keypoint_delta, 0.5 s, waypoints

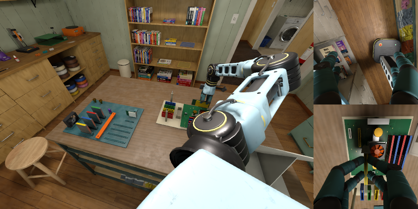R 308 523 570, -1 100 0, -27 -1 -96, 1, tips 19 -8 130, 19 9 131, -19 9 131, -19 -8 130. L -409 429 -232, 0 100 0, 58 0 82, 112, tips 19 66 131, 19 -66 131, -19 -66 131, -19 66 131. Base. Head -55 44. Camera 660, 0 70 72, 100 0 0

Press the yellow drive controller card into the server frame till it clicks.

R556549507500499497502499505t500522488i500465475m500466475r500533476 L500500501500500499500500499 B500500500
